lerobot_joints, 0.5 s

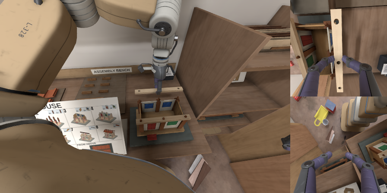R joints 145 45 -112 126 -84 41 76, 293 -296 287, -1 0 -100, 1 100 0, 34, tips 0 -25 146, 0 25 147. L joints 121 6 -116 85 -71 32 18, 420 122 201, 0 0 -100, 86 51 0, 15, tips 0 16 145, 0 -16 146. Torso joints 535. Base. Head 25 50. Camera 89 31 550, 58 27 -77, 42 -91 0
{"right_j1.pos": 145.0, "right_j2.pos": 44.7, "right_j3.pos": -111.6, "right_j4.pos": 125.8, "right_j5.pos": -83.8, "right_j6.pos": 41.0, "right_j7.pos": 76.4, "right_grip.pos": 27, "right_thumb_x.pos": 0.0, "right_thumb_y.pos": -25.3, "right_thumb_z.pos": 146.2, "right_index_x.pos": 0.0, "right_index_y.pos": 25.5, "right_index_z.pos": 146.7, "left_j1.pos": 121.5, "left_j2.pos": 6.1, "left_j3.pos": -115.5, "left_j4.pos": 85.0, "left_j5.pos": -70.5, "left_j6.pos": 32.1, "left_j7.pos": 18.0, "left_grip.pos": 12, "left_thumb_x.pos": 0.0, "left_thumb_y.pos": 15.6, "left_thumb_z.pos": 145.2, "left_index_x.pos": 0.0, "left_index_y.pos": -16.0, "left_index_z.pos": 146.2, "t1.pos": 535.4, "forward.pos": 0.0, "left.pos": 0.0, "turn_left.pos": 0.0, "pan.pos": 24.9, "tilt.pos": 50.0}

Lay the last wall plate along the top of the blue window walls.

{"right_j1.pos": 145.0, "right_j2.pos": 44.8, "right_j3.pos": -111.6, "right_j4.pos": 125.8, "right_j5.pos": -83.8, "right_j6.pos": 40.9, "right_j7.pos": 76.4, "right_grip.pos": 27, "right_thumb_x.pos": 0.0, "right_thumb_y.pos": -25.6, "right_thumb_z.pos": 146.2, "right_index_x.pos": 0.0, "right_index_y.pos": 25.4, "right_index_z.pos": 146.7, "left_j1.pos": 121.4, "left_j2.pos": 6.7, "left_j3.pos": -115.6, "left_j4.pos": 85.6, "left_j5.pos": -70.5, "left_j6.pos": 31.7, "left_j7.pos": 18.0, "left_grip.pos": 0, "left_thumb_x.pos": 0.0, "left_thumb_y.pos": -11.3, "left_thumb_z.pos": 131.2, "left_index_x.pos": 0.0, "left_index_y.pos": 23.9, "left_index_z.pos": 121.4, "t1.pos": 535.4, "forward.pos": 0.0, "left.pos": 0.0, "turn_left.pos": 0.0, "pan.pos": 24.8, "tilt.pos": 50.0}
